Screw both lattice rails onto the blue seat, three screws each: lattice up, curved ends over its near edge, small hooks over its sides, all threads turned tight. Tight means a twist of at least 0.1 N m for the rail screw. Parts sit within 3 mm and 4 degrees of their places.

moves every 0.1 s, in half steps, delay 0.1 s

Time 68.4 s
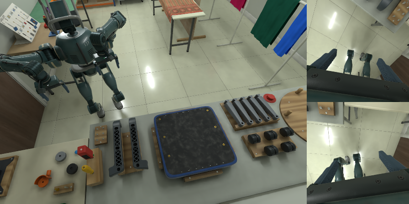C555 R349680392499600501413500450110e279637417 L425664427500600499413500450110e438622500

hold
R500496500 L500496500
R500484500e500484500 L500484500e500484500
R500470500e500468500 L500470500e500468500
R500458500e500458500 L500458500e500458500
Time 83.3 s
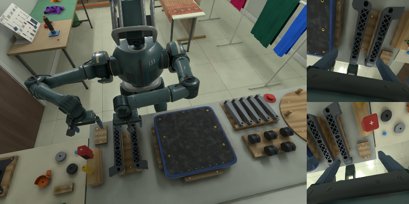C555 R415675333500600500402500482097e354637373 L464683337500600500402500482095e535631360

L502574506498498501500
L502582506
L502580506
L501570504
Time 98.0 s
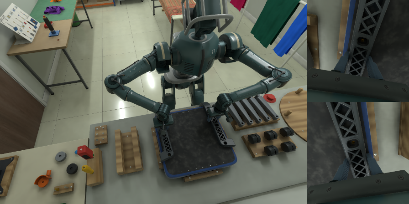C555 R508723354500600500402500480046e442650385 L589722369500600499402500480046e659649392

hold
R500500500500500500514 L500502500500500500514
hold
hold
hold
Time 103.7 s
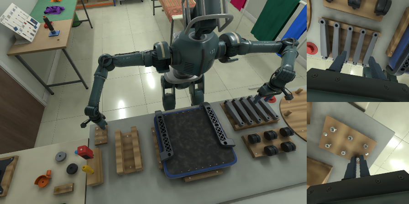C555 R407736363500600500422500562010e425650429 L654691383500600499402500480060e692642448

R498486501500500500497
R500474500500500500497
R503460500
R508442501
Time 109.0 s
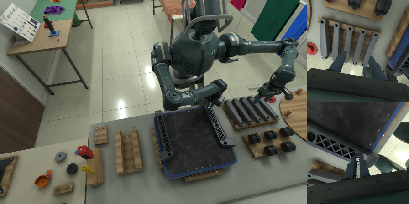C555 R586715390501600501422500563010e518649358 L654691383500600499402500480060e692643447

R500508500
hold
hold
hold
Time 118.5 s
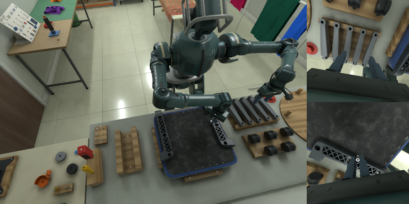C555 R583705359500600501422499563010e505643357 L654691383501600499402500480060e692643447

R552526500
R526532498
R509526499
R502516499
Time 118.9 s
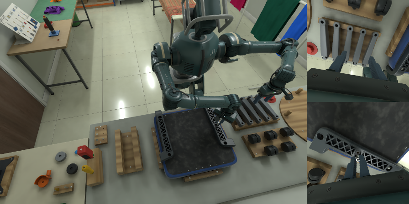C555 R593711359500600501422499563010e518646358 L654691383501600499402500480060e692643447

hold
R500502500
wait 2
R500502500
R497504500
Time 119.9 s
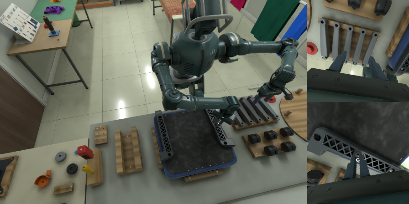C555 R592714359500600501422500563010e517648358 L654691383500600499402500480060e692643447

R500510500
R500512500
R500510500
R500510500
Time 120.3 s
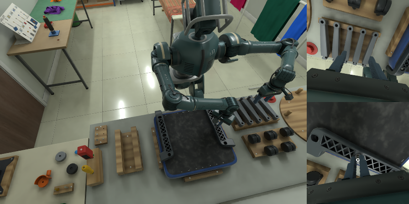C555 R592716359501600501422500563010e518649358 L654691383500600499402500480060e692643447

hold
R500504500
hold
hold
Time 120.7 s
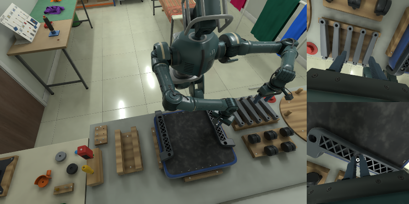C555 R592717359501600501422500563010e518650358 L654691383500600499402500480060e692643447

hold
R500498500500500500514
hold
R500500500
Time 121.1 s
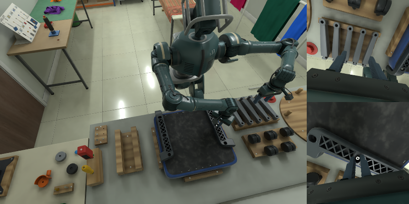C555 R592717359501600501422500563019e518650358 L654691383500600499402500480060e692643447

hold
R500494500
R500484500
R487472499
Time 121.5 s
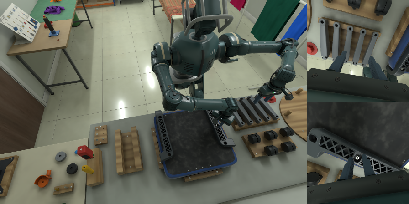C555 R592716359501600501422500563024e518649358 L654691383500600499402500480060e692643447

R462464498e461474494
R433468492e433474492
R410480491e405480495
R394492493
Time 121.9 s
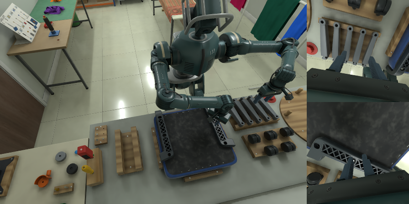C555 R582710358501600501422500562024e509645357 L654691383500600499402500480060e692642447

R391498493
R390502491
R390502491
R390502491
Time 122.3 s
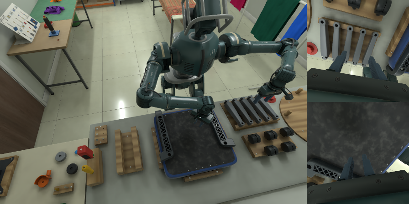C555 R558709356501600501422500563024e486643358 L654691383500600499402500480060e692643448

R391502490
R391502490e406496548
R390500491e410498556
R393500492e414500562
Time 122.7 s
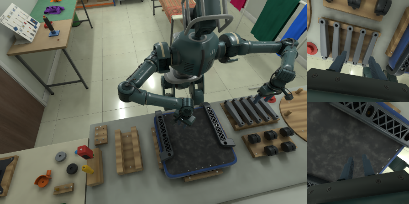C555 R534710354501600500422501562024e463643367 L654691383500600499402500480060e692643448

R393502492 Le499496498
R393502492
R391502493
R388504492
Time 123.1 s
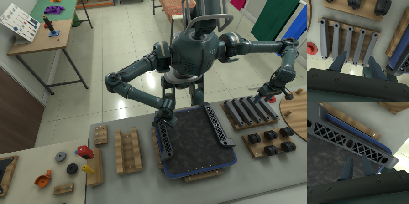C555 R507710352501600500422501562024e441644387 L654691383500600499402500480060e692642448

R390502491
R393500492
R393500492
R390502491
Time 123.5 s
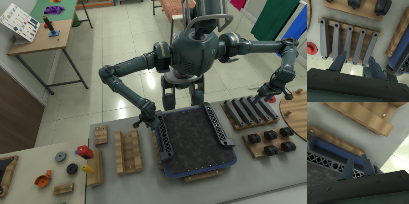C555 R483710350501600500422501562024e431647404 L654691383500600499402500480060e692642448

R391502493
R393502492500500500500
R393502492
R390502491
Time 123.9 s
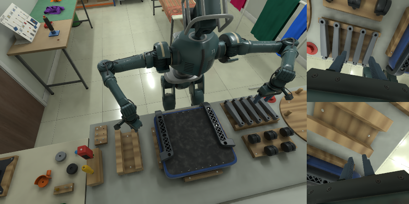C555 R463710348501600500422501563024e428648413 L654691383500600499402500480060e692642448

R391500490
R393500492
R393502492
R393506492
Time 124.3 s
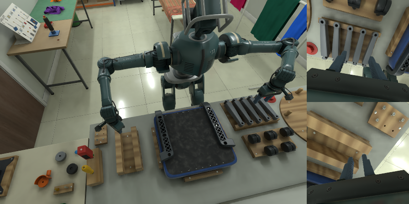C555 R439711346501600500422501563024e427648420 L654691383500600499402500480060e692642448

R394510490
R404530493
R424558494
R448576496
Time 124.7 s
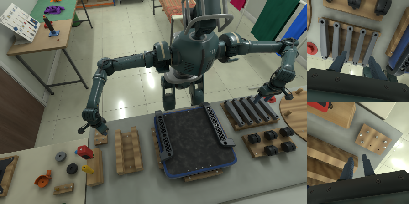C555 R417715344501600500422501563024e427648418 L654691383500600499402500480060e692642448

R470578497
R488568497
R496552498
R499536498
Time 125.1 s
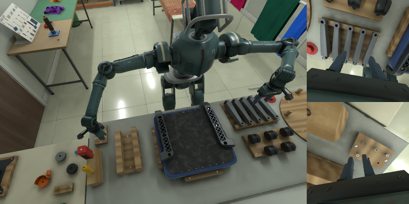C555 R411731344501600500422501563024e428650412 L654691383500600499402500480060e692642448

R500526500
R500516500
hold
hold
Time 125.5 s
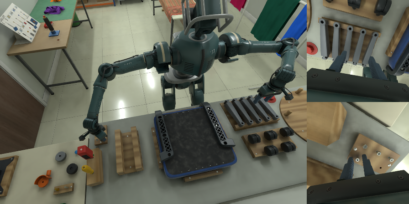C555 R411736344501600500422501563024e429651410 L654691383500600499402500480060e692642448

hold
R500500500500500500484
hold
hold
hold
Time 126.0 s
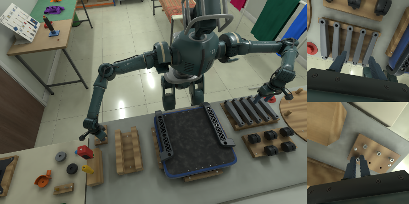C555 R411736344501600500422501563011e429651410 L654691383500600499402500480060e692642448

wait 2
R500494500500500500497
R500486500500500500497
R500474500500500500497
R500462500500500500497
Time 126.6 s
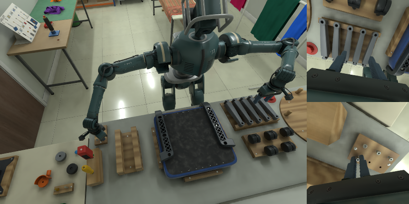C555 R411735344501600500422501563010e429651411 L654691383500600499402500480060e692642448

R507446500
R516426498
R533416498
R554418496
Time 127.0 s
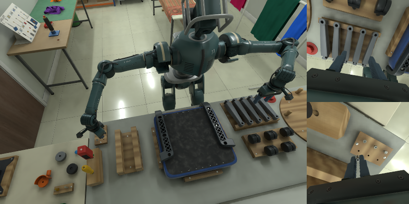C555 R412723343500600500422501562010e428649415 L654691383500600499402500480060e692642448

R575430495
R591450493
R600468491
R606480490
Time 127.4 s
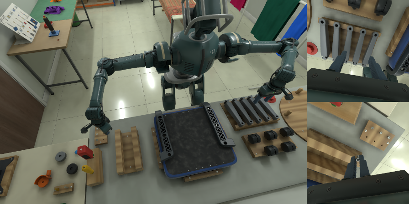C555 R428708342500600499422500562010e427648418 L654691383500600499402500480060e692642448

R606490490
R607498491
R610500492
R609500490
